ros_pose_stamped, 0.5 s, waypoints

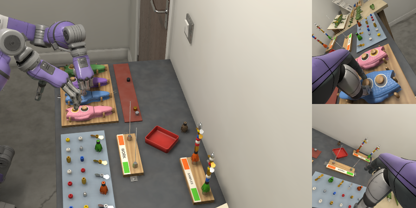R 521 -255 302, 0 0 -100, 100 0 0, 96, tips 15 -12 123, 21 106 124, 4 106 125, -13 107 122. L 508 91 60, 0 -1 -100, -50 86 0, 6, tips 15 -31 124, 16 -62 125, 7 -44 69, -10 -40 61. Base. Camera 828 -1165 1088, -2 76 -65, 100 7 6
right_pose: {position: {x: 0.5207, y: -0.2545, z: 0.3020}, orientation: {x: 0.707, y: 0.707, z: 0.000, w: 0.000}}
right_gripper: {position: 0.0960}
right_thumb: {thumb_x: 0.0149, thumb_y: -0.0120, thumb_z: 0.1231}
right_index: {index_x: 0.0211, index_y: 0.1056, index_z: 0.1242}
right_middle: {middle_x: 0.0039, middle_y: 0.1063, middle_z: 0.1253}
right_ring: {ring_x: -0.0125, ring_y: 0.1067, ring_z: 0.1216}
left_pose: {position: {x: 0.5080, y: 0.0912, z: 0.0600}, orientation: {x: 0.260, y: -0.966, z: 0.002, w: 0.001}}
left_gripper: {position: 0.0065}
left_thumb: {thumb_x: 0.0151, thumb_y: -0.0311, thumb_z: 0.1237}
left_index: {index_x: 0.0158, index_y: -0.0615, index_z: 0.1254}
left_middle: {middle_x: 0.0067, middle_y: -0.0437, middle_z: 0.0693}
left_ring: {ring_x: -0.0097, ring_y: -0.0403, ring_z: 0.0607}
base: {forward: 0.0000, left: 0.0000, turn_left: 0.000}

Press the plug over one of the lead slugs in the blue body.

left_pose: {position: {x: 0.5079, y: 0.0915, z: 0.0778}, orientation: {x: 0.260, y: -0.966, z: 0.002, w: 0.001}}
left_gripper: {position: 0.0000}
left_thumb: {thumb_x: 0.0160, thumb_y: -0.0361, thumb_z: 0.1223}
left_index: {index_x: 0.0164, index_y: -0.0558, index_z: 0.1237}
left_middle: {middle_x: 0.0067, middle_y: -0.0437, middle_z: 0.0668}
left_ring: {ring_x: -0.0097, ring_y: -0.0413, ring_z: 0.0594}
base: {forward: 0.0000, left: -0.0001, turn_left: 0.000}
